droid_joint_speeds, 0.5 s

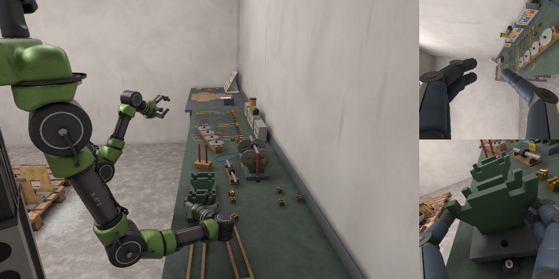R joints 0 9 73 87 -102 12, 545 11 936, 42 88 -24, 84 -47 -26, 101, tips 0 -58 146, 12 62 147, -12 58 148. L joints 25 15 132 0 -98 0, 603 462 1259, 91 42 -2, -2 -1 -100, 35, tips 0 27 145, 12 -26 147, -12 -25 146. Torso joints 679. Base. Camera 66 -910 1600, 47 81 -35, 86 -51 -2

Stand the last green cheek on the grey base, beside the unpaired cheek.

[0.00, 0.02, -0.10, -0.02, 0.01, -0.08, 0.31, 0.000, -0.006, 0.001, 0.000, 0.007, 0.000, 0.000, 0.004, -0.001, 0.00, 0.00, 0.00, 0.00, 0.00, 0.00, 0.72, 0.000, 0.000, 0.000, 0.000, 0.000, 0.000, 0.000, 0.000, 0.000, 0.000, 0.000, 0.000, 0.000]
